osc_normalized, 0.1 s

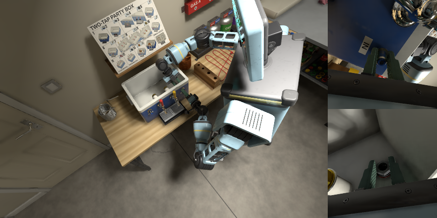R 444 -49 160, -54 2 -84, -50 -81 30, 26. L 390 -8 159, 86 -51 -1, 14 22 97, 20. Base. Camera 122 549 1079, 33 -36 -87, -89 -42 -16

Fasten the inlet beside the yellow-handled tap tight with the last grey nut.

[0.000, 0.000, 0.000, 0.000, 0.000, 0.000, 1.00, -0.002, -0.003, 0.002, 0.262, -0.157, -0.003, 1.00, 0.000, 0.000, 0.000]
